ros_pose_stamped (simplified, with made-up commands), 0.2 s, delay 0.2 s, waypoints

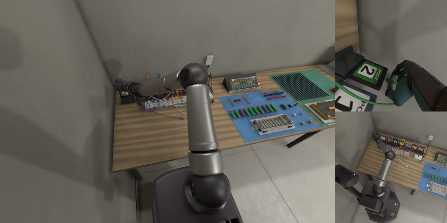R 750 302 173, 94 8 -32, -8 100 4, 2, tips 18 34 106, 18 57 108, 7 46 62, -10 43 55, -22 42 51. Base. Camera 16 140 759, 60 -12 -79, -19 -98 0
pose: {position: {x: 0.7503, y: 0.3023, z: 0.1730}, orientation: {x: -0.021, y: 0.813, z: 0.037, w: 0.581}}
gripper: {position: 0.0023}
thumb: {thumb_x: 0.0184, thumb_y: 0.0339, thumb_z: 0.1064}
index: {index_x: 0.0185, index_y: 0.0569, index_z: 0.1080}
middle: {middle_x: 0.0066, middle_y: 0.0456, middle_z: 0.0623}
ring: {ring_x: -0.0098, ring_y: 0.0427, ring_z: 0.0554}
little: {little_x: -0.0218, little_y: 0.0417, little_z: 0.0510}
base: {forward: 0.0000, left: 0.0000, turn_left: 0.000}

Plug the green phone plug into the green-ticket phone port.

pose: {position: {x: 0.7527, y: 0.3037, z: 0.1710}, orientation: {x: -0.021, y: 0.813, z: 0.037, w: 0.581}}
gripper: {position: 0.0006}
thumb: {thumb_x: 0.0214, thumb_y: 0.0559, thumb_z: 0.0924}
index: {index_x: 0.0235, index_y: 0.0369, index_z: 0.0930}
middle: {middle_x: 0.0066, middle_y: 0.0456, middle_z: 0.0624}
ring: {ring_x: -0.0101, ring_y: 0.0426, ring_z: 0.0545}
little: {little_x: -0.0215, little_y: 0.0419, little_z: 0.0508}
base: {forward: -0.0005, left: -0.0005, turn_left: 0.000}
